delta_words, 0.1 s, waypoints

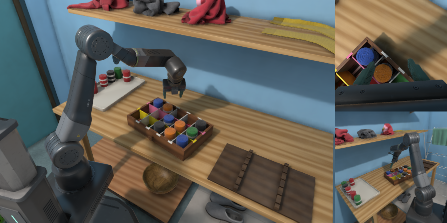R 32 636 1000, -4 91 41, 99 0 11, 74. Base. Camera 768, 0 60 80, 100 -1 0

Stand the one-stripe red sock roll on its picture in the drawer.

R left 90 away 120 tipaway 0 B500501500
